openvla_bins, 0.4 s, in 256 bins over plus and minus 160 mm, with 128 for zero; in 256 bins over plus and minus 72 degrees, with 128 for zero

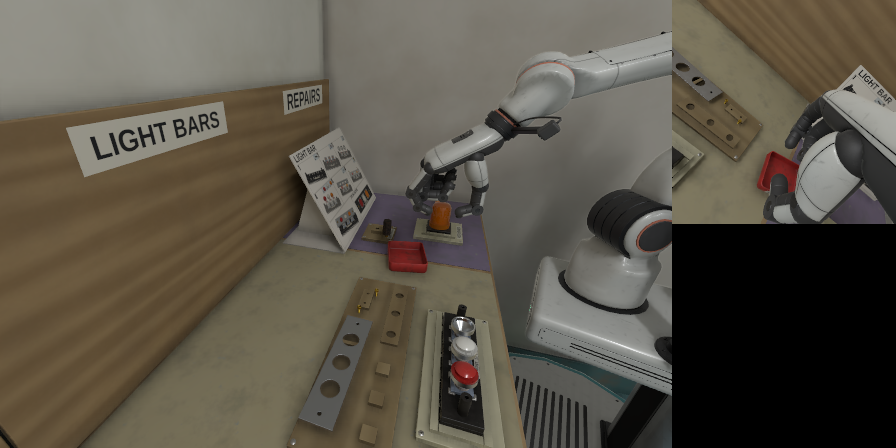R 227 -16 679, 1 88 47, -98 -9 18, 25, tips 23 34 155, 23 99 157, 9 62 105, -14 57 94, -30 55 85. Base. Camera 471, 0 -89 -45

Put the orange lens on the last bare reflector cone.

106 98 194 136 126 126 47 128 128 128 128 128 128 128 128 128 128 128 128 128 128 128 128 128 128
